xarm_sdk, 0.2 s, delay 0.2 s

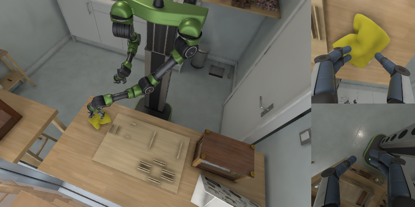R 112 -297 835, -33 -13 -93, -56 83 9, 31, tips 0 -25 145, 12 24 146, -12 24 147. L 530 -278 888, 0 0 -100, 14 -99 0, 55, tips 0 37 146, 12 -35 146, -12 -35 147. Base. Camera 979 303 2038, -53 -14 -83, -35 94 6
right.set_servo_cartesian([111.6, -296.7, 835.3, 174.7, -20.2, -144.2])
right.set_gripper_position(210)
right.move_thumb(0.0, -24.7, 145.1)
right.move_index(11.5, 23.6, 146.3)
right.move_middle(-11.5, 23.6, 146.5)
left.set_servo_cartesian([530.0, -278.4, 887.9, 180.0, 0.1, 8.3])
left.set_gripper_position(370)
left.move_thumb(0.0, 36.6, 145.6)
left.move_index(11.5, -35.4, 146.4)
left.move_middle(-11.5, -35.3, 146.6)
base.move(0.0, 0.0, 0.0)

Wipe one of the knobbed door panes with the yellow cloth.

right.set_servo_cartesian([111.5, -296.7, 835.2, 174.6, -20.2, -144.2])
right.move_thumb(0.0, -24.9, 145.2)
right.move_index(11.5, 23.3, 146.3)
right.move_middle(-11.5, 23.4, 146.4)
left.set_servo_cartesian([531.2, -279.1, 856.8, 180.0, 0.1, 8.3])
left.set_gripper_position(373)
left.move_thumb(0.0, 36.9, 145.7)
left.move_index(11.5, -35.6, 146.4)
left.move_middle(-11.5, -35.7, 146.6)
